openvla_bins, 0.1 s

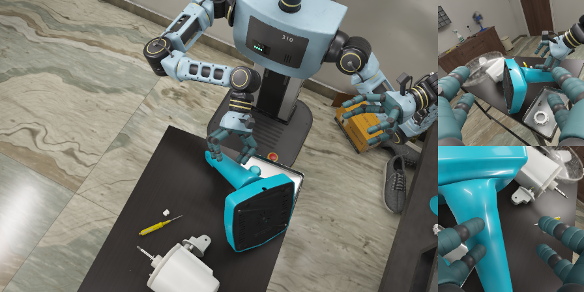R 27 40 1118, -20 98 10, -91 -14 -39, 55, tips 19 -35 119, 19 36 121, -19 38 122, -19 -37 122. L 340 -58 998, -92 38 -6, -30 -61 73, 92, tips 19 54 131, 19 -55 131, -19 -55 131, -19 55 131. Camera 1157, 5 -47 -88

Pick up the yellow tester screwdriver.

113 132 120 125 134 133 80 128 130 127 128 127 127 128 127 127 128 129 127 119 129 132 124 134 137 163 128 126 126 128 130 126 128 130 126 128 126 126
